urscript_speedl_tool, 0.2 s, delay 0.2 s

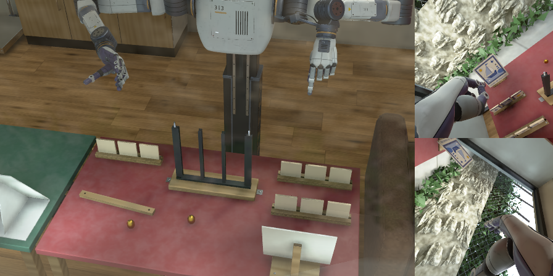R -353 926 1384, -37 12 -92, 92 -9 -38, 96, tips 15 -12 123, 21 106 124, 4 106 125, -13 107 122, -28 104 102. L 307 965 1420, 0 100 0, 22 0 98, 0, tips 33 -78 95, 28 -106 124, 5 -40 64, -10 -37 59, -22 -37 54. Base. Camera 1419, -2 64 77, 100 4 0

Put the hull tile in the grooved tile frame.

speedl(in_tool([0.139, -0.238, 0.008, 0.95, 1.22, 1.10]), a=5) # right
rq_move(0) # right
set_thumb([0.000, 0.000, 0.000]) # right
set_index([0.000, 0.000, 0.000]) # right
set_middle([0.000, 0.000, 0.000]) # right
set_ring([0.000, 0.000, 0.000]) # right
set_little([0.000, 0.000, 0.000]) # right
speedl(in_tool([0.000, 0.000, 0.000, 0.00, 0.00, 0.00]), a=5) # left
rq_move(255) # left
set_thumb([0.000, 0.000, 0.000]) # left
set_index([0.000, 0.000, 0.000]) # left
set_middle([0.000, 0.000, 0.000]) # left
set_ring([0.000, 0.000, 0.000]) # left
set_little([0.000, 0.000, 0.000]) # left
set_base([0.000, 0.000, 0.00])
